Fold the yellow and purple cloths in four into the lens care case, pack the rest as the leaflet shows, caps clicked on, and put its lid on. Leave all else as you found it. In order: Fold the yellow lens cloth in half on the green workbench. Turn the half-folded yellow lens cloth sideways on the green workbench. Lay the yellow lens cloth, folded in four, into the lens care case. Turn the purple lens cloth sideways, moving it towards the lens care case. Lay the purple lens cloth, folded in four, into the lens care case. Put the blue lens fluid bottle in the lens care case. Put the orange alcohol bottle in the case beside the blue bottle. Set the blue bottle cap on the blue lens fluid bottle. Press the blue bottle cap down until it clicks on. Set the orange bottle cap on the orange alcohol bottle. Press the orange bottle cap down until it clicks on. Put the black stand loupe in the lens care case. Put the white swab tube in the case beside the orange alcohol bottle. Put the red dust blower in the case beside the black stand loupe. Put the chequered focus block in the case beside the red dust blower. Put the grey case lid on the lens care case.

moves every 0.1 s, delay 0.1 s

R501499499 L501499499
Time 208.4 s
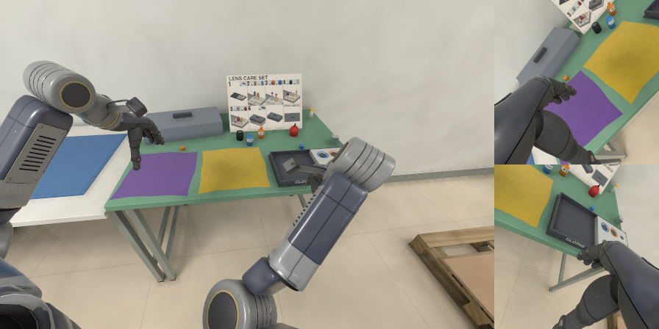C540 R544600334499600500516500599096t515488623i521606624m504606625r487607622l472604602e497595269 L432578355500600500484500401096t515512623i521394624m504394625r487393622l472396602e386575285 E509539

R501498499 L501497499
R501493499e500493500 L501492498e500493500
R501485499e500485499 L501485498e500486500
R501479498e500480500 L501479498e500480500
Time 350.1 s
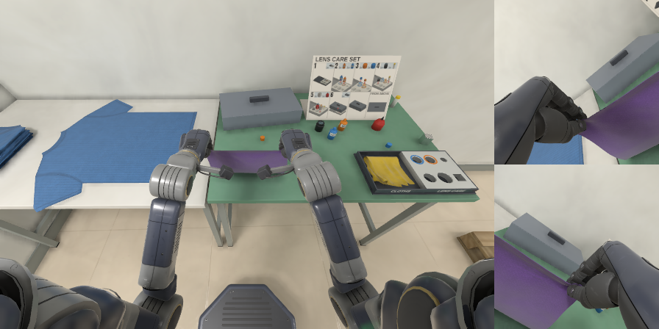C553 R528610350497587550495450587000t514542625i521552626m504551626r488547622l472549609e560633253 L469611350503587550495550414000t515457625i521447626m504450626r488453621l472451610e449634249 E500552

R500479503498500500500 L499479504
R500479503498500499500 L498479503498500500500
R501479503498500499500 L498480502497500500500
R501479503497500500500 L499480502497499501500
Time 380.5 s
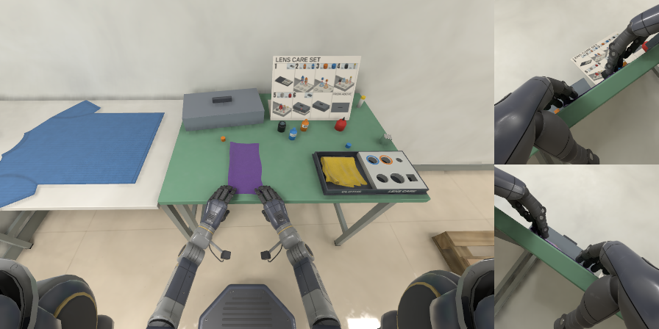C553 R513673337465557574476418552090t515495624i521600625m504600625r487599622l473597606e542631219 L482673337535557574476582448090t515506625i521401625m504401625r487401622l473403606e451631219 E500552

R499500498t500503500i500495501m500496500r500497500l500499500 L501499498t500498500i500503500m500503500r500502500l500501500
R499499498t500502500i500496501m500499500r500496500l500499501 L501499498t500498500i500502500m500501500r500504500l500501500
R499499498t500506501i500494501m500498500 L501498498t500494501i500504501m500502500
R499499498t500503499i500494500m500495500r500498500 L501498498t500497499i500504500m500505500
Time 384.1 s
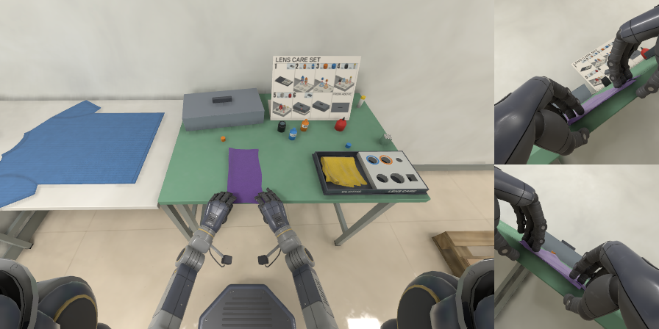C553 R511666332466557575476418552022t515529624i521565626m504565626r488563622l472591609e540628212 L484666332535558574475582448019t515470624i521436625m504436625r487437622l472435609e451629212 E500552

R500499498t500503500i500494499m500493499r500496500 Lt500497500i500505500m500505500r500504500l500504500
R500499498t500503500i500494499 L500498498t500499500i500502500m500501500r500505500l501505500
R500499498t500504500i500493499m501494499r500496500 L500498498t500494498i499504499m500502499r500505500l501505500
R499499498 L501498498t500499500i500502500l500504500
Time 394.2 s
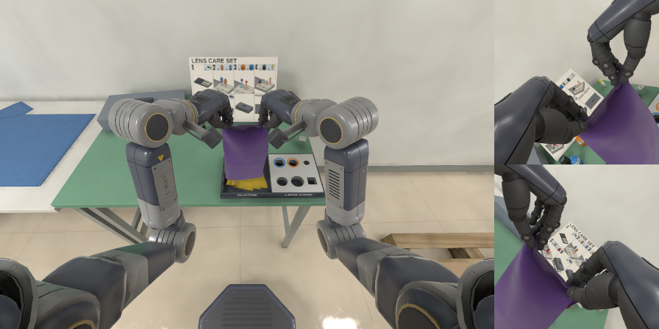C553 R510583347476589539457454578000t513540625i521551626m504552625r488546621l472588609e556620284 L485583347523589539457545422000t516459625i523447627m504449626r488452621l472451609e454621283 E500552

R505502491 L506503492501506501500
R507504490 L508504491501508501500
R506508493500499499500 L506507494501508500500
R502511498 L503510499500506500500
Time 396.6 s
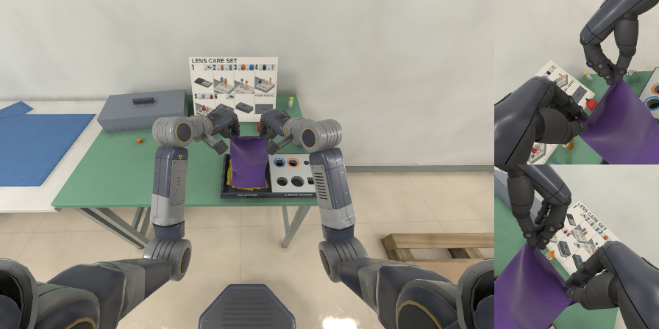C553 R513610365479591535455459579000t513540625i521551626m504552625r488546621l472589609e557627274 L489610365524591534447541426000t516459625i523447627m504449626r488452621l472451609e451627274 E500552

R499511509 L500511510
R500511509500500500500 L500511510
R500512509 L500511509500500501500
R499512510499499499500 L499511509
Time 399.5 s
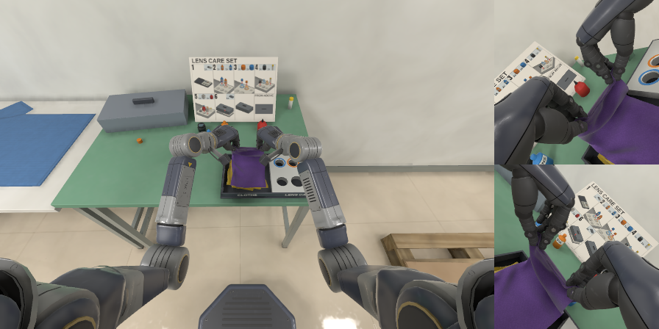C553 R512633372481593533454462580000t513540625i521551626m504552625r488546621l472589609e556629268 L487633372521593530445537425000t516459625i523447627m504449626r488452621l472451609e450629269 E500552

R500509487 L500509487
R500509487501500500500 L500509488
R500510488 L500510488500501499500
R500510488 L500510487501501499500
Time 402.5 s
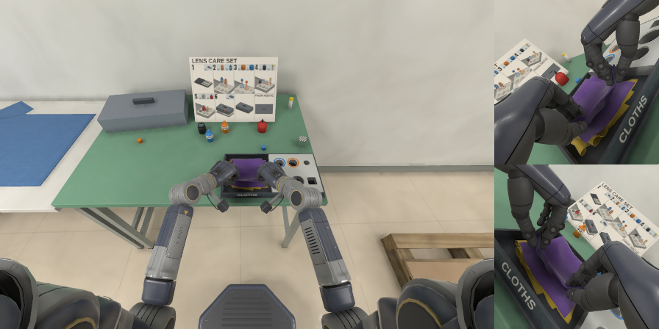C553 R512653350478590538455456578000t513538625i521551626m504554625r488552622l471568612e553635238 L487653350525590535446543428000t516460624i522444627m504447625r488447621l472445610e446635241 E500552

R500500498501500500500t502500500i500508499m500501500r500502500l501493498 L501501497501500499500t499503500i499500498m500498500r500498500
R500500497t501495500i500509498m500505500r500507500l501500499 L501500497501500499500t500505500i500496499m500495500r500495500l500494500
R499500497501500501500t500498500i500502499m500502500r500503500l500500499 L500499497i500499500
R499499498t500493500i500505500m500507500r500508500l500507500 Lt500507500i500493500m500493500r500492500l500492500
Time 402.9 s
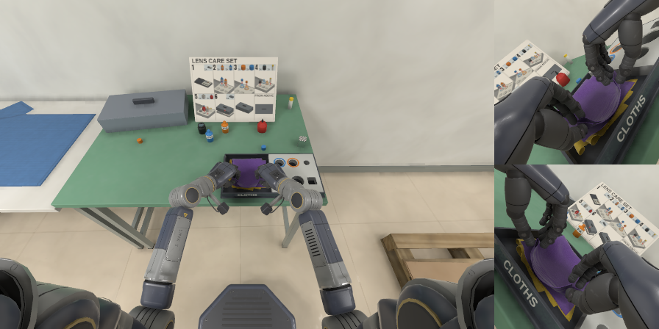C553 R512654349478589539455455577008t516536624i521561625m504558625r488558621l473560609e552635236 L487653349526589536448545428007t515464624i521442625m504442625r488442621l472440609e446635239 E500552

R500499498t500497500i500500501m500503500r500503500l500503500 L500499498t500503500i500498500m500497500r500497500l500497500
R500498497t500491500i500508500m500509500r500509500l500509500 L500498497t500509500i500491500m500491500r500491500l500491500
R500498497499500499500t500498500i500501500m500502500r500502500l500502500 Lt500502500i500498500m500498500r500498500l501498500
R500497497t500491500i500509500m500509500r500509500l500509500 L501497497500500501500t500510500i500490500m500490500r500490500l501490500
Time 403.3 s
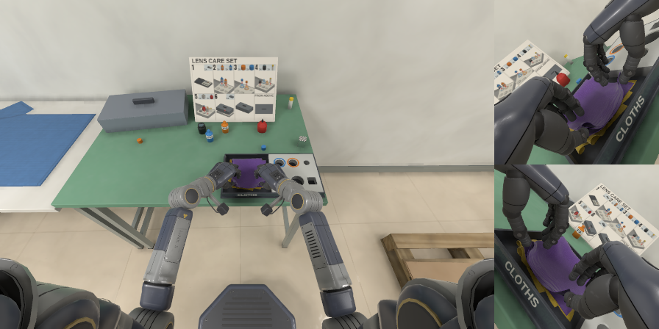C553 R512653349478589539455455578022t515529624i521566625m504566625r488566622l472568609e552635236 L487653349526589536448545428023t515472624i521434625m504434625r488434622l472432609e446635238 E500552

R500496497t500498500i500502500m500502500r500502500l500501500 L501496497t500502500i500498500m500498500r500498500l500498500
R500496497t500490500i500509500m500509500r500509500l500509500 L500496497t500510500i500491500m500490500r500491500l500491500
R500496497499500500500t500491500i500509500m500509500r500509500l500509500 L500496497499500500500t500509500i500492500m500492500r500492500l500492500
Ri500508500
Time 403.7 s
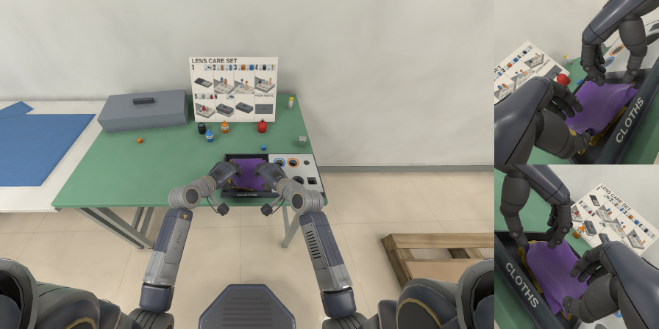C553 R512652348478590538455456578038t515520624i521574625m504574625r488574622l472576610e552635235 L487651348526590536447544427039t515480624i521426625m504426625r488425622l472423609e446635238 E500552

Lt500504500
Rt500498500 L500499499
R500499499
hold
R500499499
R500497499t500499500i500501500r500501500l500501500 L500498498i500499500m500499500r500499500l500499500
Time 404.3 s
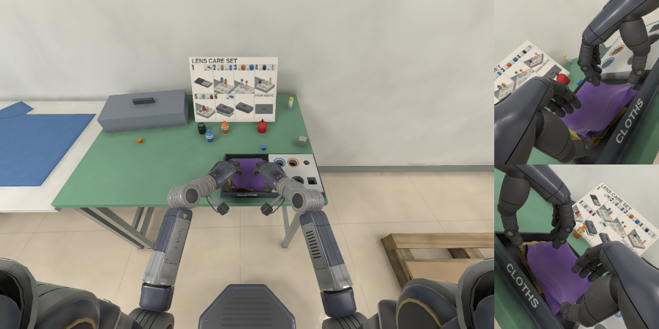C553 R512651348478590538455456578047t515516624i521577625m504578625r488578622l472580609e552635236 L487651348526590536447544427047t515484624i521422625m504422625r488422622l473420609e446635238 E500552

R501492497501501500500 L499493497
R503487495t500498500i500502500m500501500r500502500l500502500 L497488496501499500500t500501500i500498500m500498500r500498500l500498500
R503483494500502500500i500501500r500501500 L495484494501498499500r500499500l500499500
R503481495499503499500t500499500m500501500 L493481493501497499500i500500501m500500501
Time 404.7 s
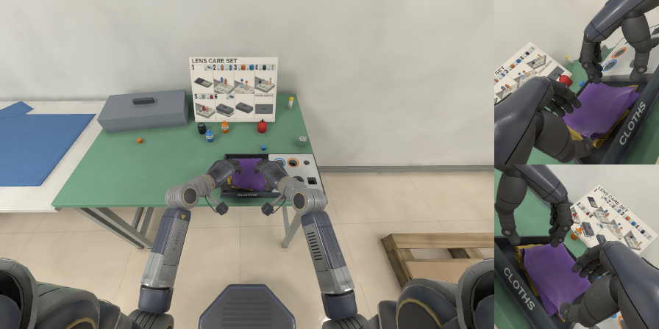C553 R513646346479590539457456579049t515515624i521579625m504579625r488580622l472582609e552635235 L486647346526589537449545427049t515485624i521421625m504421625r488420622l472418609e446635237 E500552

R500481498497503498500 L490480494500495500500
R498482501496504498500m500501500 L487481495498495501500i500501500r500501500l500501500
R497484503496504498500 L483483495497495502500
R496486503495503498500 L480483495497494501500t500499500i500501499m500501499l500501500
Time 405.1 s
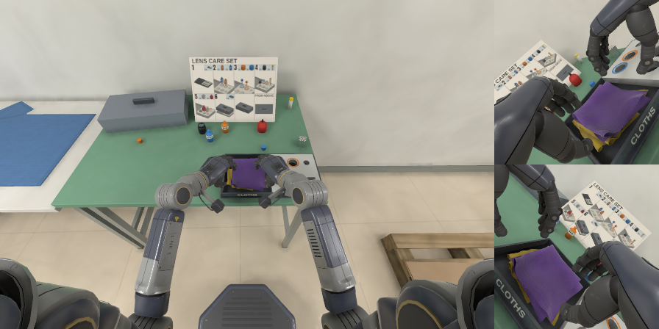C553 R513640346483592535460461583050t515514624i521579625m504579625r488580622l472582609e553635239 L481639344523590537453543423049t515485624i521422626m504421626r488421622l472419609e446635236 E500552

R495486504495502498500 L477484495498494501500i500501500r500501500
R495487504495503498500t500499500i500501500r500501500 L474485495498495502500t500498500r500501500l500501500
R494489505495503498500 L473486495497495501500t501494500i500503500m500502500
R493490505495503497500 L473487496497495501500t500499500i500501500m501500500r500501500l500501500
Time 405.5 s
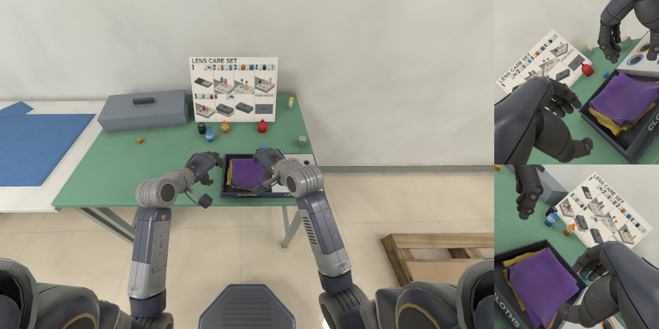C553 R511634348487595529462468587051t515514624i521579625m504580625r488580622l472582609e554634249 L470633342517592535459539418046t515484624i521423625m504422625r488422622l472420609e446635237 E500552

R493491505495503497500 L472490497498495502500m500501500
R493492505495503498500m500501500l500501500 L472491498498495502500t500501500r500501500l500501500
R493493505496503498500 L473493498497495501500r500501500
R492495505496503498500 L474495498497495501500t500499500i500501500r500501500l500501500
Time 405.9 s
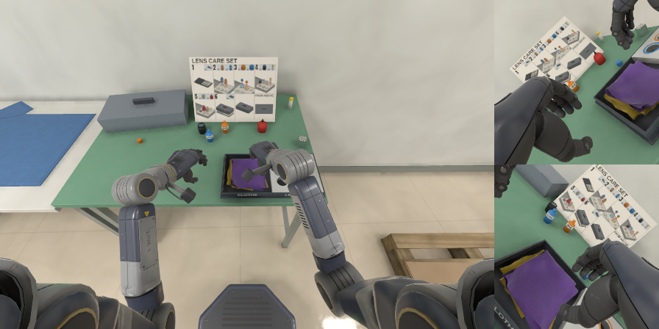C553 R508630351492597521466478591052t515514624i521580625m504580625r488581622l472583609e553632262 L456628341513594532466535413044t515482624i521424625m504423625r488423622l472421609e447635242 E500552

R492496504496503499500 L475495499497496501500t500494500i500503500m500501500
R491496504496503499500i500501500r500501500 L474496500496496501500t500499500i500501500m501500500r500501500l500501500
R490497505496502499500 L474497500496496501500t500501500m500501500
R489497505496502499500 L474497499496497502500t500502500l500501500
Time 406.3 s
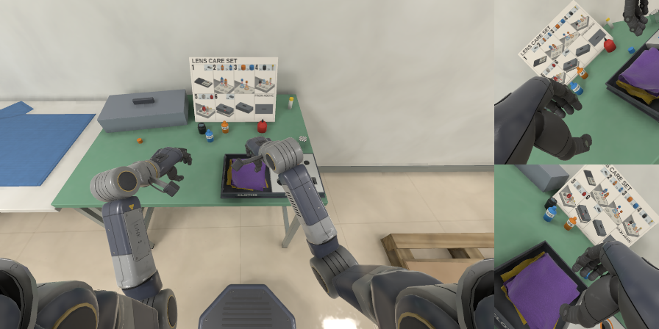C553 R504629353495599516469483594052t515514624i521580625m504580625r487581622l472583609e551630268 L446627341510595529471530409040t515480624i521425625m504424625r488424622l472422609e447635246 E500552

R488497504496503499500e496491519 L474497499496497502500t500501500
R487497504496503499500t500499500 L474497500496496501500r500501500
R486497505497503499500 L474497500496496501500m500501500
R485497505497503499500 L473497499496497501500t500499500i500501500m500500501l500501500
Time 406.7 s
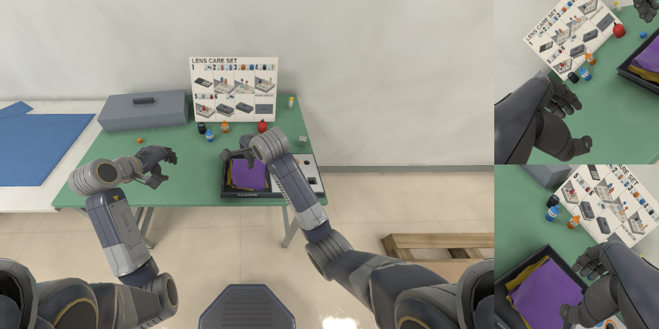C553 R499628355497600509473490596052t515513624i521581625m504580625r487581622l472583609e549626276 L434626341507597523475524406042t515481624i521425625m504424625r488424622l472422609e446634253 E500552

R485497504496502499500 L473498499496497501500t500494499i500503500m500501500
R484498504496502499500m500501500l501501500 L473498500496497502500t500499500i500501500m501500500
R485499505497503499500 L474499500496497502500m500501500
R487499504497503499500 L478499499497497501500
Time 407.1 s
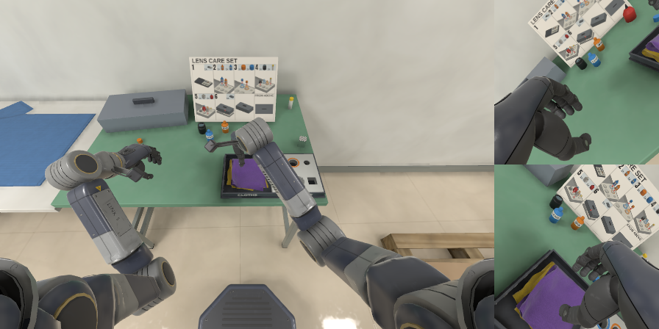C553 R491628358499600503478497597053t515513624i521581625m504581625r487581622l473584609e543620284 L420625341504599516480517403038t515479624i521426625m504425625r488425622l472423609e442631263 E500552

R489499502 L483498499498497501500
R493499501499501500500 L488498499498498501500t500501500
R497499500 L495499499
hold
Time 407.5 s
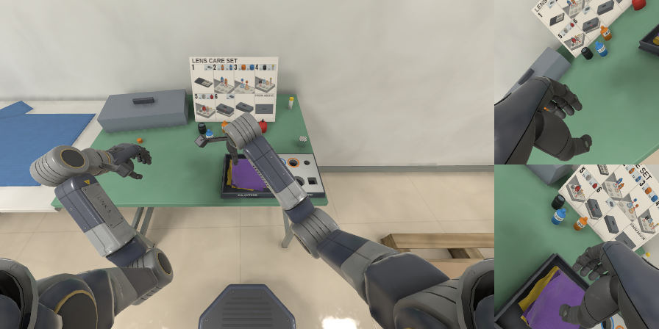C553 R487628359500600500480500598053t515513624i521581625m504581625r487581622l473584609e541618286 L414625341502599514483514403040t515480624i521426625m504426625r488425622l472423609e440630266 E500552

R501499499
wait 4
L502499499
hold
hold
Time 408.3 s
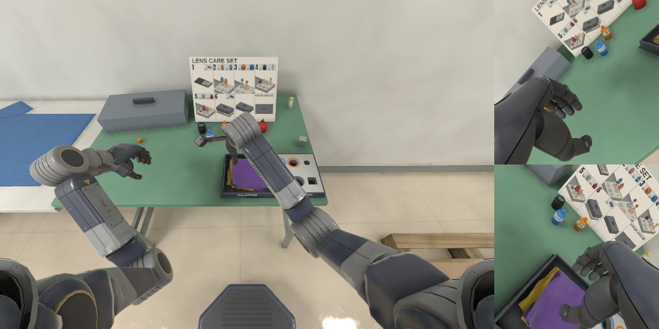C553 R487627359500600501479499598053t515513624i521581625m504581625r487581622l473584609e541618286 L415625341502599514483514403040t515481624i521426625m504426625r488425622l472423609e440630266 E500552

hold
B504502500
B513507500
L500500501 B525512500
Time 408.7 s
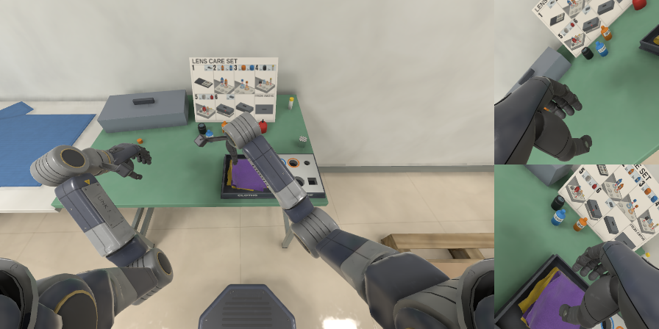C552 R487627359500600501479499598053t515513624i521581625m504581625r487581622l473584609e541618287 L415625342502599514483514403040t515481624i521426625m504426625r488425622l472423609e440630266 E500552

B536517500
B544520501
B548522501
B548522500
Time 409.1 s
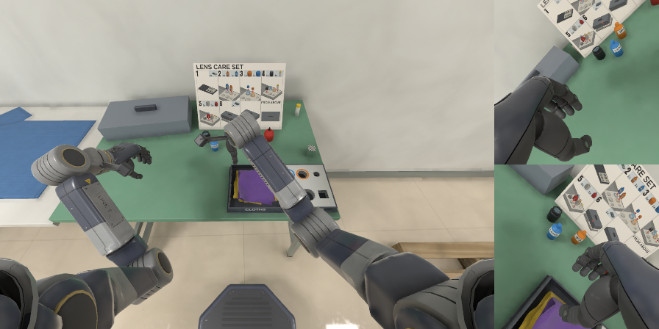C553 R487628359500600501479499598053t515513624i521581625m504581625r487581622l473584609e542618284 L415625342502599514483514403040t515481624i521426625m504426625r488425622l472423609e441630263 E500552

B545521500
R502498495500500500500 B539519500
R502498496 B531515500
B520509500
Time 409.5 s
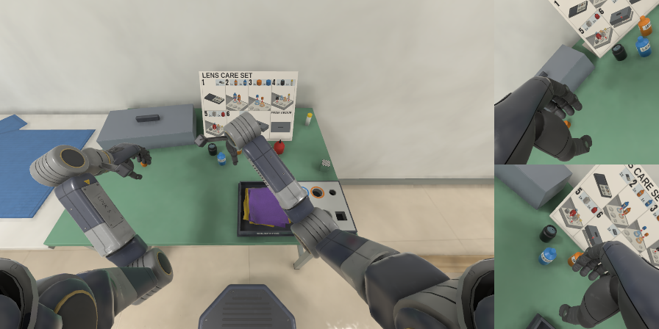C553 R487628358500600500479500598053t515513624i521581625m504581625r487581622l473584609e542618283 L415625341502599513483514402040t515481624i521426625m504426625r488425622l472423609e442630263 E500552

B508503501
hold
hold
hold
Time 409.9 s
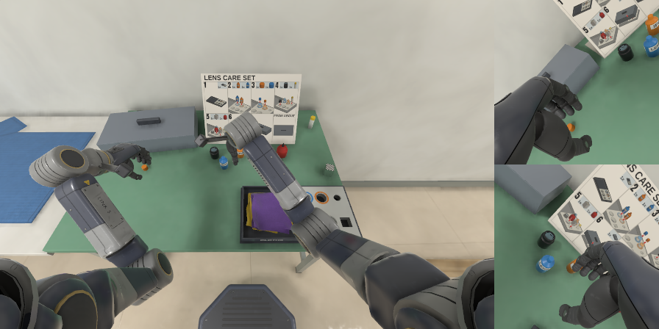C553 R487627358500600500479500598053t515513624i521581625m504581625r487581622l473584609e541618286 L415625341502599514483514403040t515481624i521426625m504426625r488425622l472423609e440630265 E500552

hold
hold
hold
L501498498
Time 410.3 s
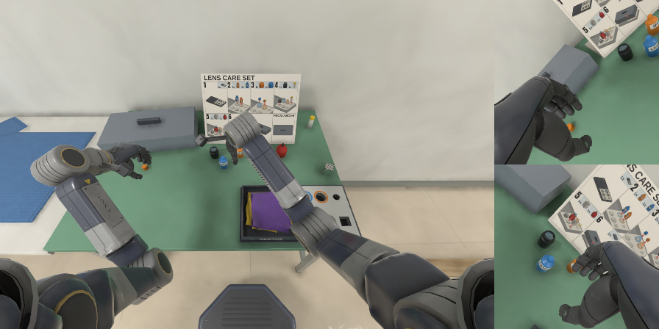C553 R487628359500600500479500598053t515513624i521581625m504581625r487581622l473584609e541617286 L415625341502599513483514402040t515481624i521426625m504426625r488425622l472423609e440630265 E500552

hold
hold
R497501503
R493503508
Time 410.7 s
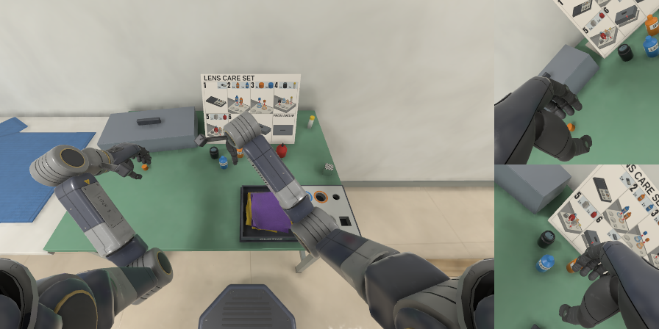C553 R486628359500600500479500598053t515513624i521581625m504581625r487581622l473584609e540617287 L415625341502599514483514403040t515481624i521426625m504426625r488425622l472423609e440630266 E500552

R490504511
R488506513
R488508514
R488510514m500499500l500499500
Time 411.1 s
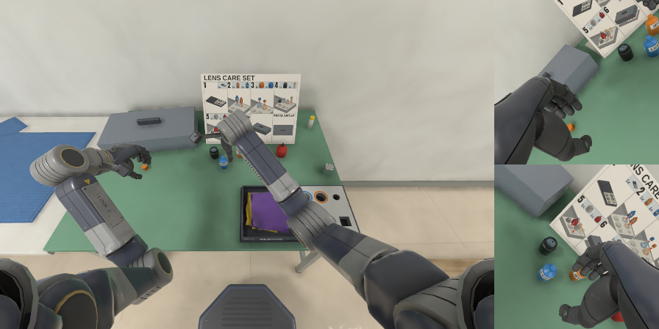C553 R482630364500600500479500598053t515513624i521581625m504581625r487581622l473584609e538615289 L415625341502599514483514403040t515481624i521426625m504426625r488425622l472423609e440630266 E500552

R488512512
R490513511
R492514509
R493514508
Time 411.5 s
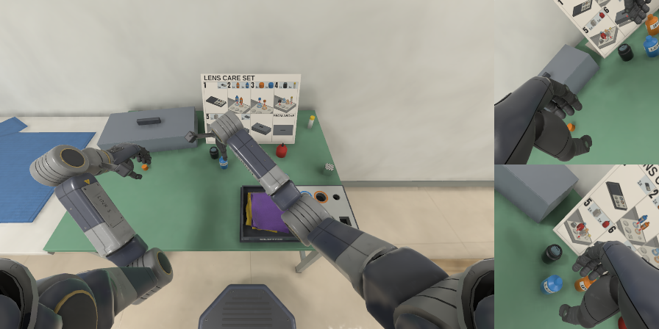C553 R477636370500600500479500598053t515513624i521581625m504581625r487581622l473583609e535611291 L415625341502599514483514403040t515481624i521426625m504426625r488425622l472423609e440630266 E500552

R495516506
R496517505
R497519503
R499520501t500501500r500499500l500499500
